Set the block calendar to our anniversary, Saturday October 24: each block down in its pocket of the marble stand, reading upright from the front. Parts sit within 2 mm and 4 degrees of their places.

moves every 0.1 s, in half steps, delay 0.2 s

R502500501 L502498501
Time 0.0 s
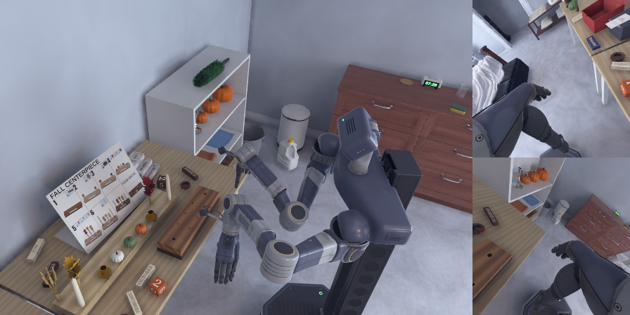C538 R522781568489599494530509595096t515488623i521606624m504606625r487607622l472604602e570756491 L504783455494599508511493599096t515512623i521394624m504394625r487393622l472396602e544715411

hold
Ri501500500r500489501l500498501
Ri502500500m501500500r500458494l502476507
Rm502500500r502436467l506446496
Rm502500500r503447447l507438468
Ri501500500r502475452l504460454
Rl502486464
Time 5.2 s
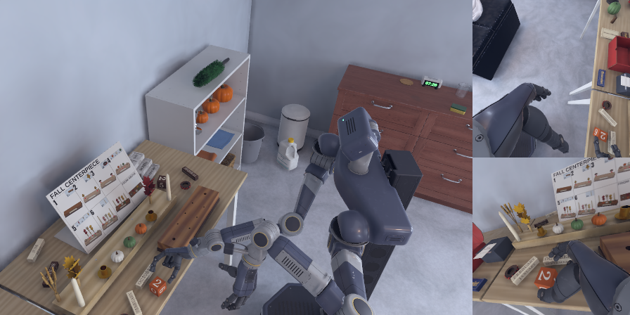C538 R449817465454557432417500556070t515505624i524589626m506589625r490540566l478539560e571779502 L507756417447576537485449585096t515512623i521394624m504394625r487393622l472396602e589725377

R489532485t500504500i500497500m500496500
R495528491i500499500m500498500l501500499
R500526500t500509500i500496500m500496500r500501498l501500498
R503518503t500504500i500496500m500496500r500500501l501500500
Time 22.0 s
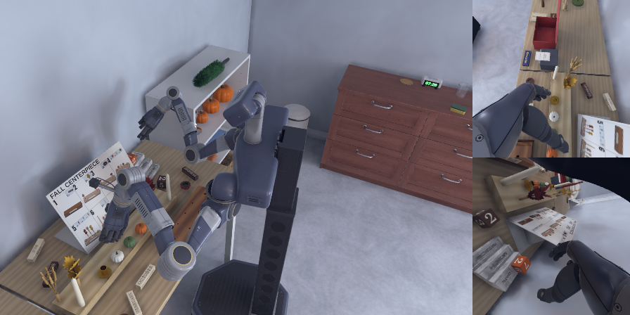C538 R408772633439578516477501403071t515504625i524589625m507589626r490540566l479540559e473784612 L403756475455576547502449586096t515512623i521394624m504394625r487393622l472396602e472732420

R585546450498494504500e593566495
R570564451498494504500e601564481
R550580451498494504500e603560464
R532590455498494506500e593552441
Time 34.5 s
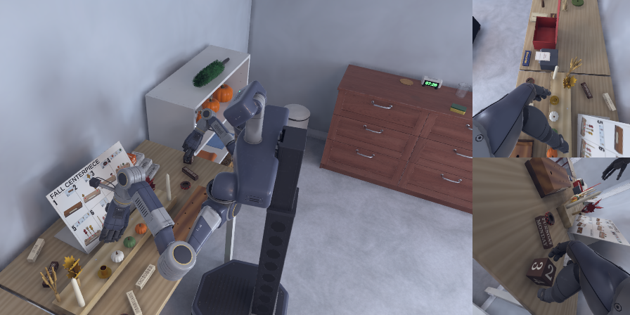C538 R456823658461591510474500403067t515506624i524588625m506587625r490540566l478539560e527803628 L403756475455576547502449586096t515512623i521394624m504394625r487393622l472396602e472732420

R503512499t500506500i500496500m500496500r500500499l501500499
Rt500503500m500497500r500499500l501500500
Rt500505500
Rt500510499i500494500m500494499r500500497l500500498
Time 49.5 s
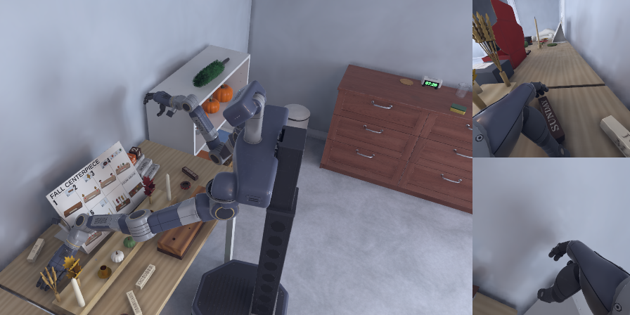C538 R412755662448579533428439532071t515504625i524589625m506590625r490540566l479539560e499796629 L337830473446583492508515599096t515522618i521385618m504385620r487383616l472387596e434760476

Lt500489503i500514503m500512501r500512501l500508505
Lt499500500i500511501m500499500r500513500l500507504
Lt499501500i500511500r500499500l500506503
Lt499500500i500503500m500501500r500502501l500502501
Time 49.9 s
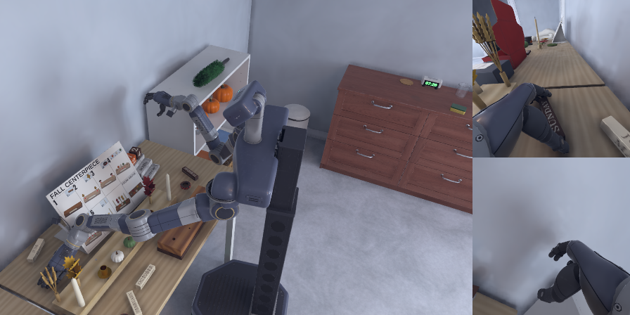C538 R412755662448579533428439532071t515504625i524589625m506590625r490540566l479539560e499796629 L337829473446583492508515599096t516512623i521402626m504396625r487398621l472400605e434760476

Lt499488503i500500501m500506500r501503501
Lt499479505i500503502m500509501r501504501
Lt499473504i500508501m500510501r501505501
Lr500506501
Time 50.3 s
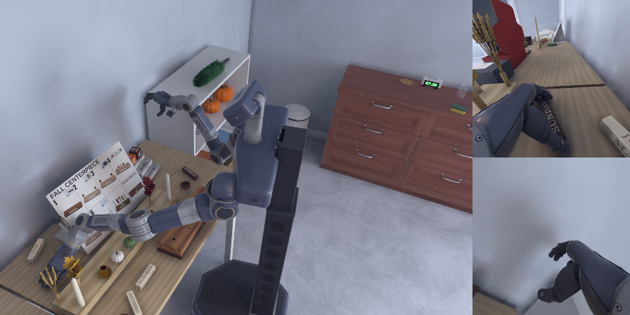C538 R412755662448579533428439532071t515504625i524589625m506590625r490540566l479539560e499796629 L337829473446583492508515599096t517513623i521406626m504395625r487398621l472403606e434760476

Lt498476504i500508500m501516501l500503501
Lt497480504m501518501r501509502
hold
R503498497499500502500 L503496499t496479503
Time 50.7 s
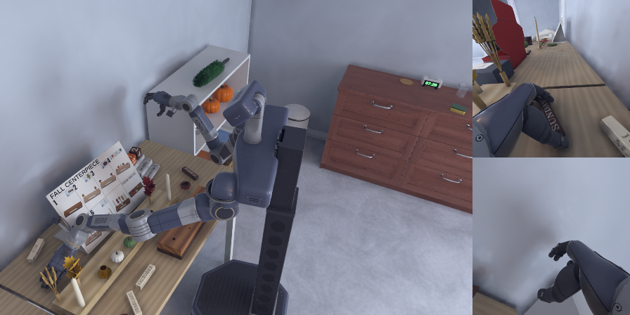C538 R412755662448579533428439532071t515504625i524589625m506590625r490540566l479539560e499796629 L337830473446583492508515599088t517507624i521416627m503393625r486395621l472405607e434760477

R514502493497498503500 L503480499i500501499r501508502
R529504488496496505500 L498462499
R543506485494494509500 L480446496
R551508480492492510500 L461438495
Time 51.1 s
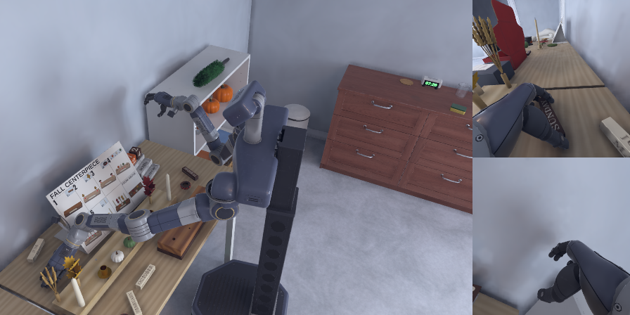C538 R413756661446578531428438533071t515504625i524589625m506590625r490540566l479539560e500797628 L337827473446584492508515599087t517508624i521419627m503393625r487395621l472406607e434759475

R553510481493492508500 L451424493
R548510483493492508500 L454410490t496480503
R536508486493492506500 L473400487
R526504489496494505500 L496398488
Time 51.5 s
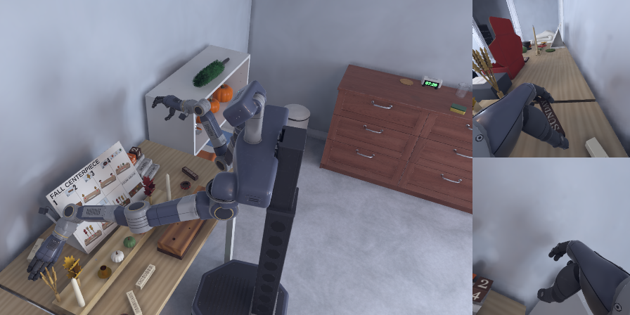C538 R424757656440576524431435532071t515504625i524589625m506590625r490540566l479539560e507802623 L328813471446584492508515599087t517508624i521419626m503393625r487395621l472406607e432754481

L521408487
R506498496 L539422488e512452418
L556430490t495480503m502519501r502509502
R502500501 L574434493
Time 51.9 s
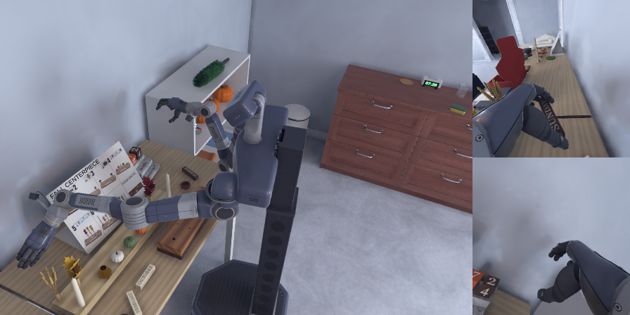C538 R428758654437575520432434531071t515504625i524589625m506590625r490540566l479539560e511805620 L328792469446583492508515598087t516508624i521419626m503393625r487395621l472406607e431743475

L588440495
L595450495
L588462495
L576472499t498480503r500508502
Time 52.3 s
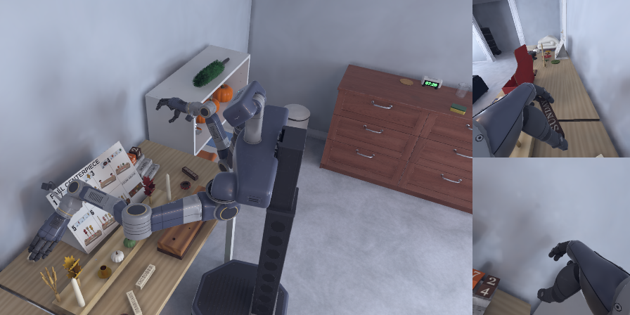C538 R428758654437575520432434531071t515504625i524589625m506590625r490540566l479539560e511805620 L345778468445583492508515598088t515509624i521419626m504393625r487395621l472406607e437732456

L560482501
L545488501
L528492501
L513496499
